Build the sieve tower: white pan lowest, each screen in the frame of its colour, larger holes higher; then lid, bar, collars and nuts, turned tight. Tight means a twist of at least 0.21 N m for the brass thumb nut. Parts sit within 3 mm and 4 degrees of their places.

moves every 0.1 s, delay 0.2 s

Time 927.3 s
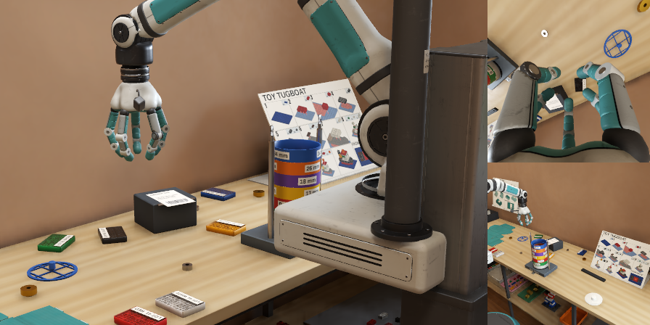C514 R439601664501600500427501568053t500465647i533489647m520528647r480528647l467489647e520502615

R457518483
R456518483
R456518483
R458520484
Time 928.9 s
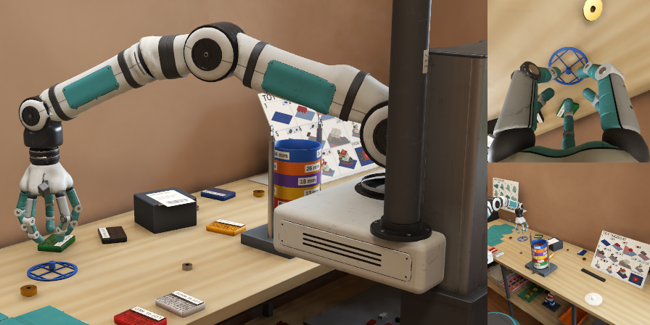C514 R399638648500600500426500568053t500465647i533489647m520528647r479528647l467489647e489541615

hold
hold
R502498500
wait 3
R502507501t500504500i496501500m498497500r502497500l503501500
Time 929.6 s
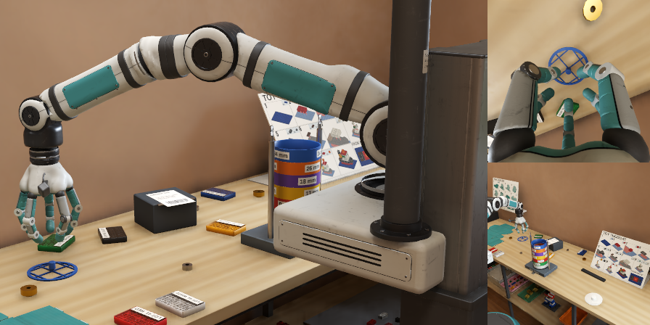C514 R399638648500600500426500568053t500465647i533489647m520528647r479528647l467489647e489541615

R502516501t500506500i495502500m497496500r503496500l505502500
R501523500t500506500i495502500m497496500r503496500
R500524500t500506500i495502500m497495500r503496500l505502500
R501523500t500506500i495502500m497496500r503496500l505502500
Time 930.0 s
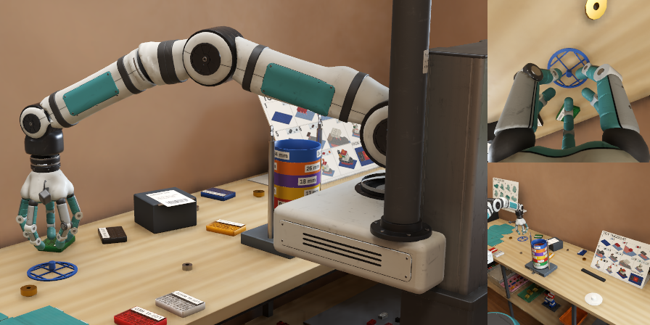C514 R399643649501600500426500568046t500470647i530490647m518526647r481526647l470490647e489543615

R502519500t500506500i495502500m497495500r503496500l505502500
R502514500500500501500t500506500i494502500m497495500r503495500l505502500
R501510500t500506500i494502500m497495500r503495500l505501500
R501504500t500506500i494502500m497495500r503495500l505501500
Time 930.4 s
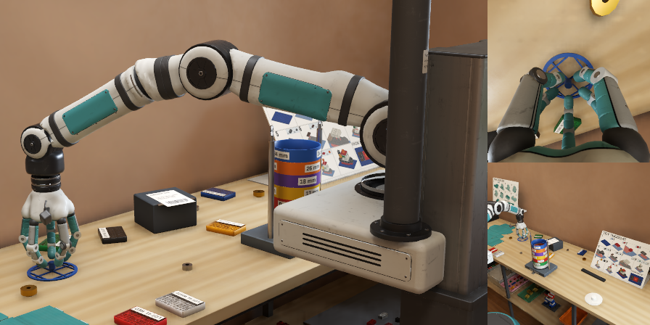C514 R399654649500600500426500568032t500478647i524493647m515520647r485520647l476492647e487550616

R501500500t500506500i494502500m497495500r504495500l505501500
Rt500506500i494502500m496495500r504495500l505502500
Rt500506500i494502500m496495500r504495500l505502500
Rt500505499i494502499m496495499r504495499l506502499
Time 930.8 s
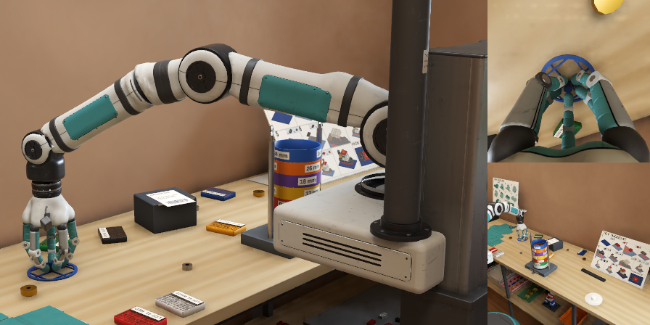C514 R399656649500600500426500568018t500485647i517495647m511515647r489515647l481494647e486551616

Ri494502499m496495499r504495499l506502499
Rt500501499m499499499r501499499l505502499
Ri499500499l505501500
Rt500506497i493502496m495494496r505494496l505501497
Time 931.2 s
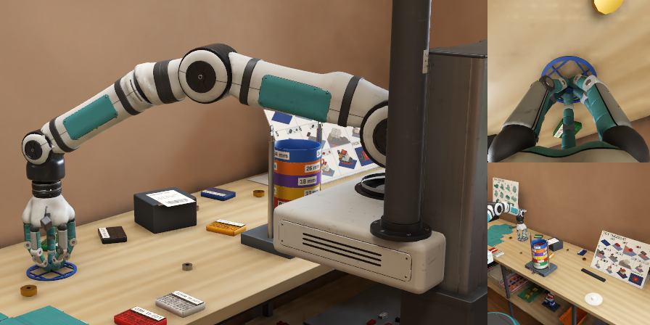C514 R399655649500600500426500568011t500488647i512496648m509511648r491512648l487496647e486551616

Rt500510495i488504493m492489493r509488493l510503494
Rt500512493i484505490m489485490r511485490l513504490
R502495500
R502489500
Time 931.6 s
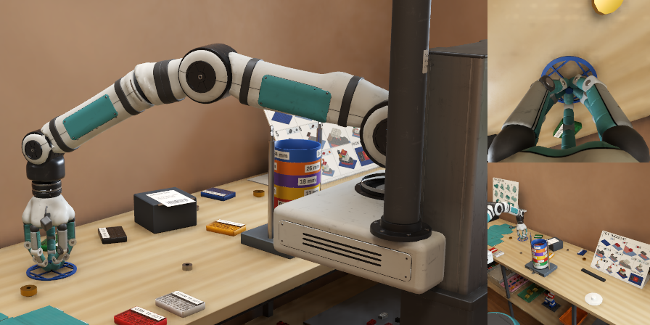C514 R399656649500600500426500568009t500489647i511497647m508511647r492511647l488496646e486551616

R502478500l512505492
R503469500t500511494
R509460503
R517455506
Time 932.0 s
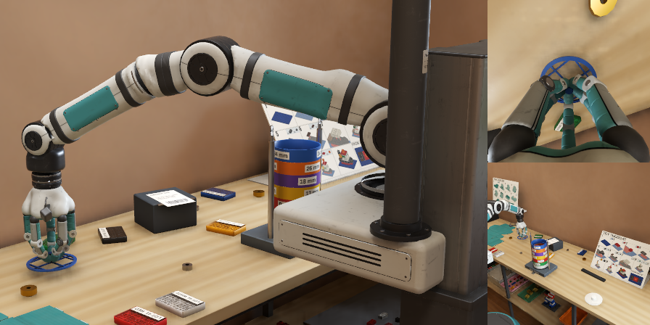C514 R399647649500600500426500568009t500489646i511497646m508510647r492511647l488496645e488545616

R527458510
R536464513
R541470515
R543473515
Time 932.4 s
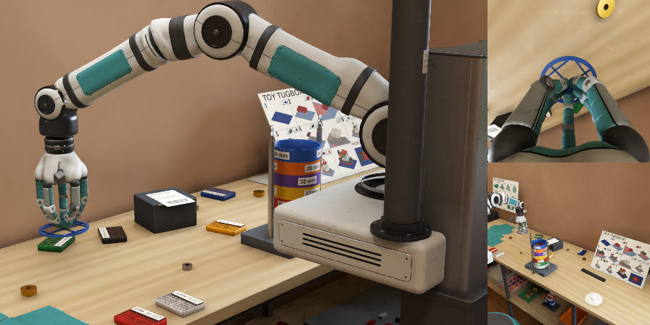C514 R410630653499600500426500568009t500489647i511497646m508510647r492511647l488496645e497526616

R544474516
R544474516
R544474516
R543474516
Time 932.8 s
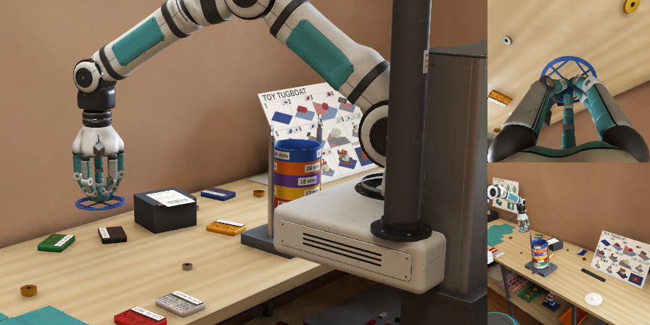C514 R429618660499600500426500568009t500489647i511497646m508510647r492511647l488496645e511510617

R543474516
R544474516
R544474516
R544474516
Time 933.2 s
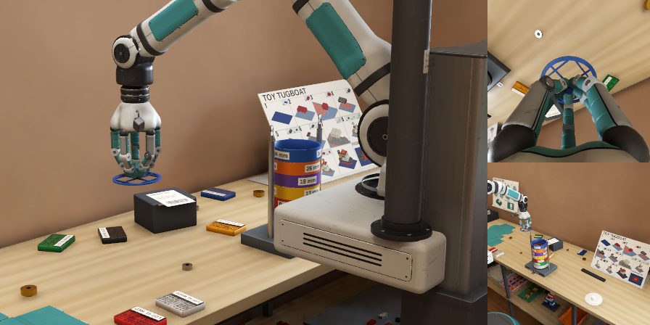C514 R448607667499600500426500568009t500489647i511497646m508510647r492511647l488496645e524499616

R544475516
R544475515
R543474515
R543474516r512487490l511505493
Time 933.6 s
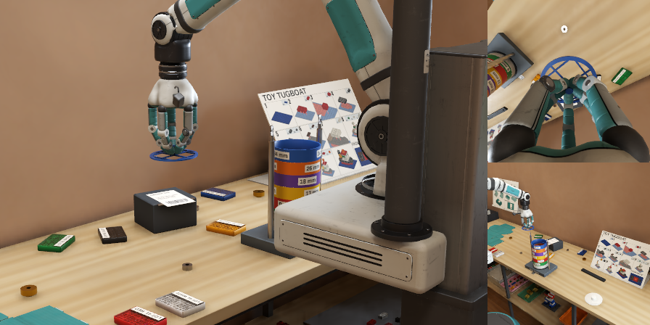C514 R467596674499600500426500568009t500489647i511497646m508510647r492511647l488496645e538492613

R544475516
R544475516
R544475516
R544476516
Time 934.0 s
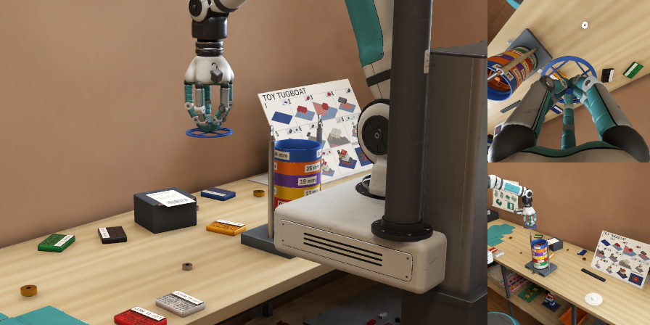C514 R484586681499600500426500568009t500489647i511497646m508510647r492511647l488496645e546488609

R545478516
R546479516
R547482517
R547487517
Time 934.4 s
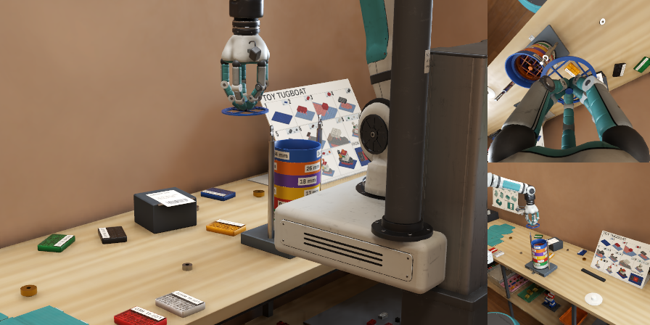C514 R506575689499600500426500568009t500489647i511497646m508510647r492511647l488496645e556485605

R547498517
R544510516
R531525511
R517535505
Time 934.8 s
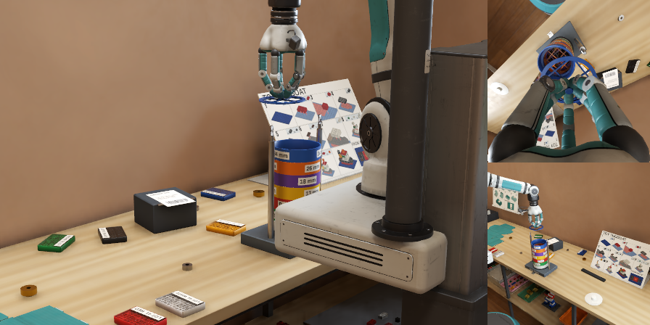C514 R526574697499600500426500568009t500489647i511497646m508510647r492511647l488496645e560485605

R506532501
R502522500
R500510500
R500503499
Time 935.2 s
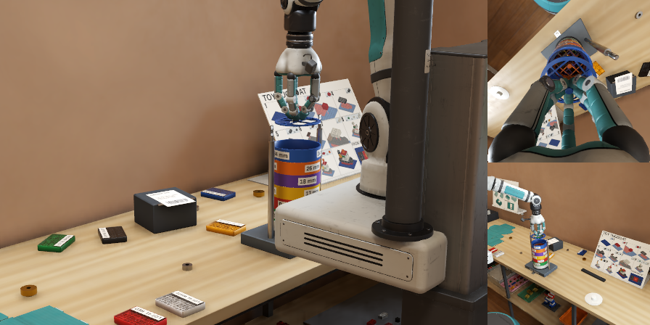C514 R531587699500600500426500568009t500489647i511497646m508510647r492511647l488496645e560486609

hold
hold
hold
hold
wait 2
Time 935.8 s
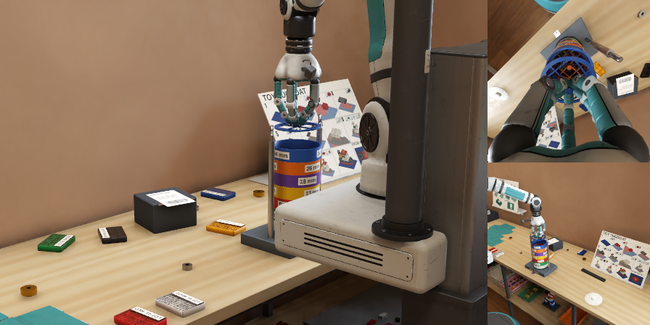C514 R531588698500600500426500568009t500489647i511497646m508510647r492511647l488496645e560486609

R500500499
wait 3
R501508499
R501517499
R501521499
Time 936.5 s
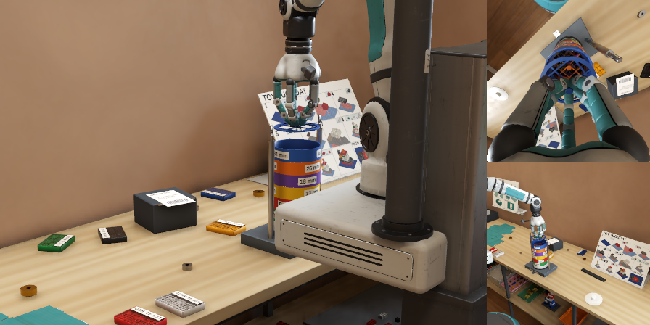C514 R530589698500600500426500568009t500489647i511497646m508510647r492511647l488496645e559486610

R501520500
R501518499
R501516499
R500515499i485506491l511504494
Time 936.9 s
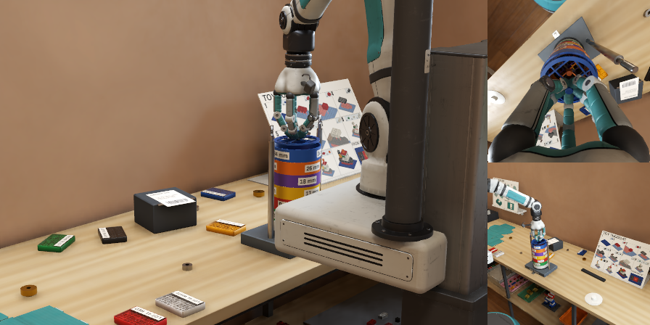C514 R530598698500600500426500568009t500489647i511497646m508510647r492511647l488496645e558487614

R500514499
R501507500
R501501500
hold
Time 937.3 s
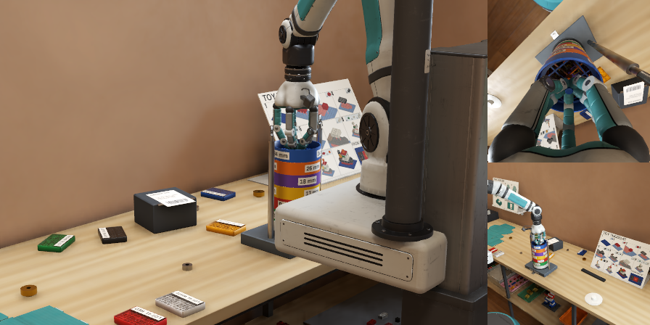C514 R530605698500600500426500568009t500489647i511497647m508510647r492511647l488496646e557488616

hold
R501499499t500506497i492503495m495493495r506493495l506502497
Rt500499500i499500500m500499500r500499500l501500500
R501498500i501500500m500501500r500501500l499500500
Rm500501500r500501500
R501494500t500500499i501500499m500501499r500501499l499500499
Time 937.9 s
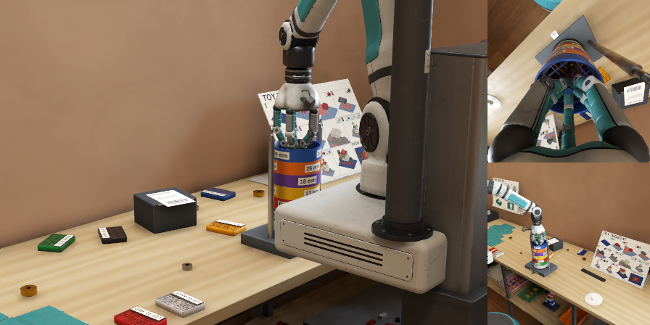C514 R530604698500600500426500568011t500488647i512496647m509511647r491512647l487496647e558488616

R501486499t500499499m500501499
R501475499t500495499i505498499m503504499r497504499l495498499
R500465499t500490500i508497500m505507499r495507499l492497500
R500458499t500489500i510496500m506508500r494509500l489496501
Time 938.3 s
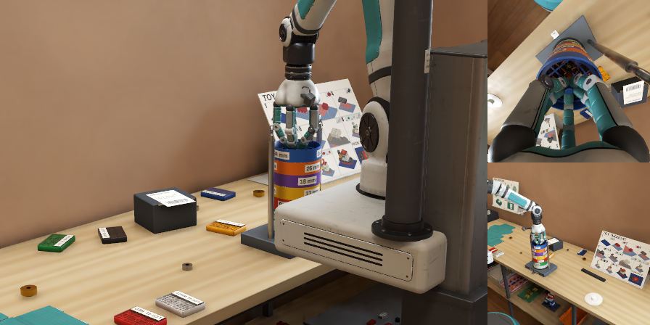C514 R530600698500600500426500568014t500487646i513496647m509512647r490513647l486495646e558487613

R501455499t500489500i511496500m506509500r494509500l488496501
R501463500t500489501i511496501m506509501r494509501l488496501
R501474500t500489500i512496500m507509500r494509500l488497500
R501487500t500489500i512496500m507510500r493509500l488497500
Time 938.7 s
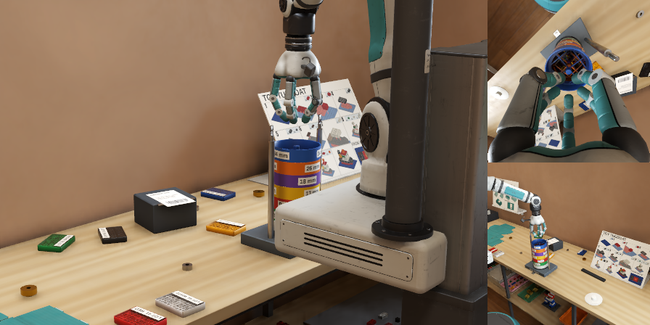C514 R530582698500600500426500568037t500474646i524492646m516521646r484522646l474491646e561485607

Rt500489500i512496500m507510500r493509500l488496500
Rt500492500l492497500
Rl497499500
Rm501501500 B500499500
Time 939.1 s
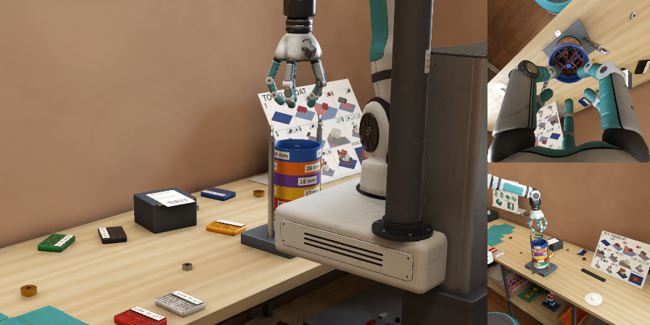C514 R530577698500600500426500568064t500460647i538488646m524533646r476532647l461487647e561485606

B500493500
B500481500
B500467500
B501456500
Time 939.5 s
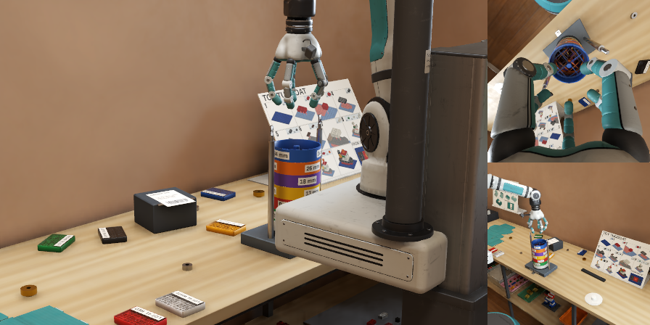C514 R531577699500600500426500568070t500457646i541487647m525535646r475535647l459487646e563485609

B501447500
B501442500
B500440500
B500441500
